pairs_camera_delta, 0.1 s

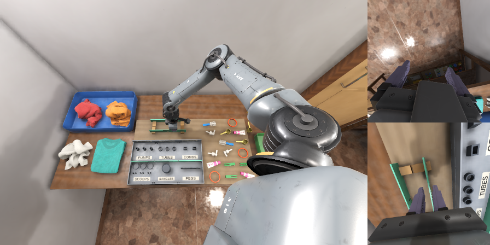R -62 35 924, 0 43 90, 1 90 -43, 22. L -316 633 532, 0 43 90, -87 -44 21, 94. Base. Camera 931, 0 -43 -90

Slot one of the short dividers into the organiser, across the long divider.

R: position x=+0 y=+3 z=+6 | L: position x=+0 y=+0 z=+0 | base forward=+0 left=+0 turn_left=+0.0
